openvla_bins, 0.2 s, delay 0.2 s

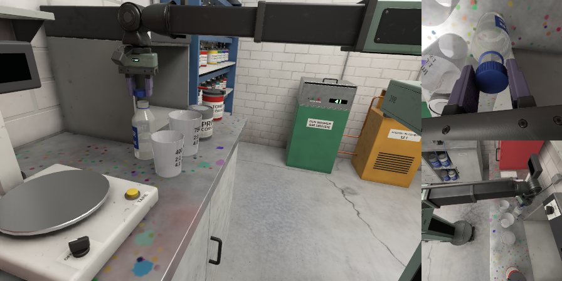R -201 -141 638, -5 92 40, -100 -3 -6, 37. Base. Camera 343, 5 -92 -40

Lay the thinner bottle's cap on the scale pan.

118 142 95 126 173 147 0 128 128 128
